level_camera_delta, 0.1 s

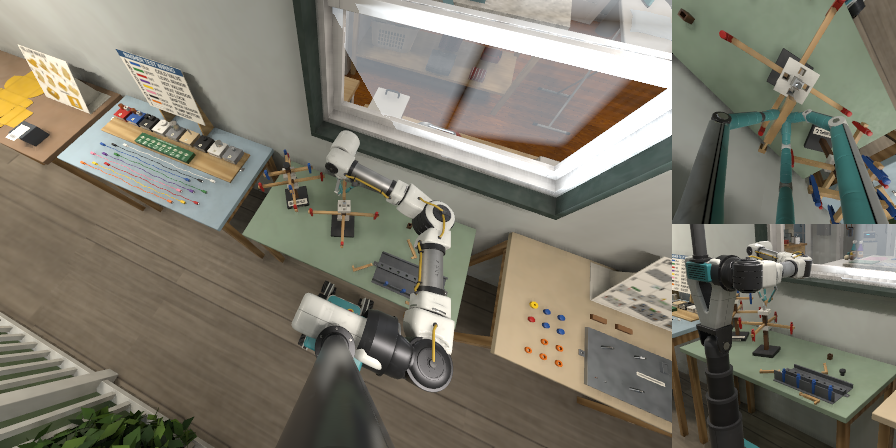R 31 882 525, 0 100 0, -100 0 4, 5, tips 0 -13 197, 4 6 197, -3 6 197. Base. Camera 1179, 0 92 38, 100 0 0

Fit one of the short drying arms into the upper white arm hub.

R502505494504498502551t500535484i461474474m539473473 B500500500
